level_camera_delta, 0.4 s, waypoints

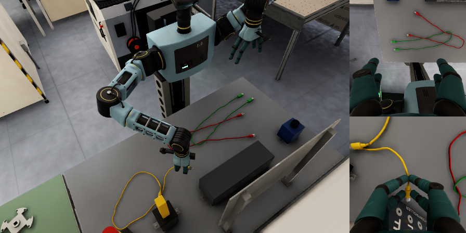R -20 895 415, 0 100 0, 21 0 98, 0, tips 18 -5 131, 19 8 131, -19 11 130, -19 -11 130. L 271 600 796, 0 100 0, -84 0 -54, 112, tips 19 66 131, 19 -66 131, -19 -66 131, -19 66 131. Base. Camera 966, -5 79 61, 100 6 0

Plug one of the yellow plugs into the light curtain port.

R402494449500561501500t500521486i500469479m500471482r500529483 L500500500 B500500500
